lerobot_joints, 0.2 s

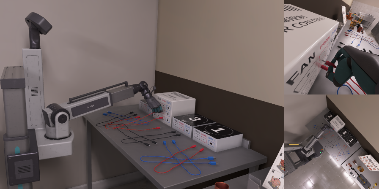R joints -12 100 161 -36 -84 103, 768 45 78, 37 9 -92, 12 -99 -5, 0, tips 18 36 104, 19 59 104, 7 33 70, -8 28 64, -17 31 57. Torso joints 452. Base. Camera -127 -1646 683, 40 89 -24, 92 -40 3
{"j1.pos": -12.3, "j2.pos": 100.0, "j3.pos": 161.1, "j4.pos": -36.2, "j5.pos": -83.6, "j6.pos": 102.5, "grip.pos": 0, "thumb_x.pos": 18.5, "thumb_y.pos": 35.7, "thumb_z.pos": 104.2, "index_x.pos": 18.8, "index_y.pos": 58.6, "index_z.pos": 103.6, "middle_x.pos": 6.9, "middle_y.pos": 32.6, "middle_z.pos": 69.8, "ring_x.pos": -7.9, "ring_y.pos": 28.5, "ring_z.pos": 64.2, "little_x.pos": -17.2, "little_y.pos": 30.5, "little_z.pos": 56.6, "t1.pos": 451.6, "forward.pos": 0.0, "left.pos": 0.0, "turn_left.pos": 0.0}

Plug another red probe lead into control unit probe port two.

{"j1.pos": -12.3, "j2.pos": 100.0, "j3.pos": 163.9, "j4.pos": -36.2, "j5.pos": -83.5, "j6.pos": 102.6, "grip.pos": 1, "thumb_x.pos": 19.1, "thumb_y.pos": 42.7, "thumb_z.pos": 99.4, "index_x.pos": 20.0, "index_y.pos": 51.4, "index_z.pos": 99.5, "middle_x.pos": 6.9, "middle_y.pos": 32.9, "middle_z.pos": 69.6, "ring_x.pos": -8.1, "ring_y.pos": 28.6, "ring_z.pos": 62.7, "little_x.pos": -15.8, "little_y.pos": 30.6, "little_z.pos": 57.1, "t1.pos": 451.6, "forward.pos": 0.0, "left.pos": 0.0, "turn_left.pos": 0.0}
